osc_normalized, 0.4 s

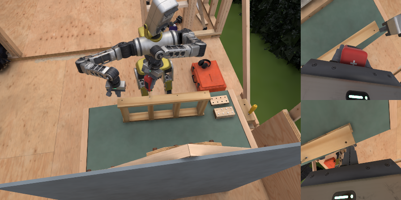R 358 -333 301, 0 0 -100, -34 -94 0, 0. L 412 -149 406, 22 -33 -92, -84 -55 0, 42. Base. Camera 1061 -282 1317, -51 11 -85, 27 96 -4

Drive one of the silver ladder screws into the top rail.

[0.000, 0.000, 0.000, 0.000, 0.000, 0.000, 0.91, 0.006, 0.000, 0.201, 0.000, 0.000, 0.000, 0.64, 0.000, 0.000, 0.000]
